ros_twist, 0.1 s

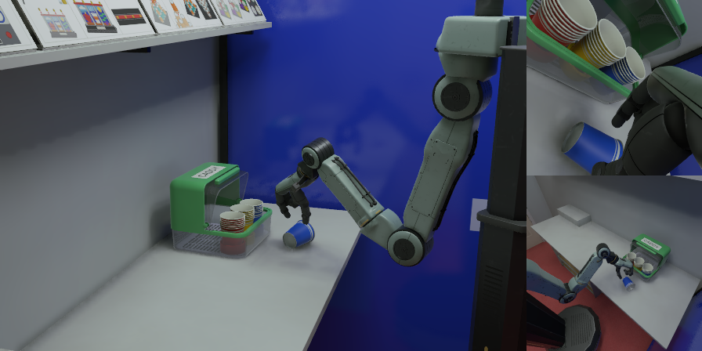R 564 74 104, 3 -32 -95, 100 7 1, 33, tips 19 21 149, 20 93 150, 8 53 89, -13 49 79. Base. Camera -827 1387 742, 74 -63 -26, -65 -76 1

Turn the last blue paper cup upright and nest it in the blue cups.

twist: {linear: {x: -0.020, y: -0.119, z: 0.045}, angular: {x: 0.90, y: 0.08, z: -0.27}}
gripper: {position: 0.020}
thumb: {thumb_x: 0.000, thumb_y: 0.028, thumb_z: 0.000}
index: {index_x: 0.000, index_y: -0.033, index_z: 0.000}
middle: {middle_x: 0.000, middle_y: 0.000, middle_z: 0.000}
ring: {ring_x: 0.000, ring_y: 0.000, ring_z: 0.000}
cmd_vel: {linear: {x: 0.000, y: 0.000}, angular: {z: 0.00}}
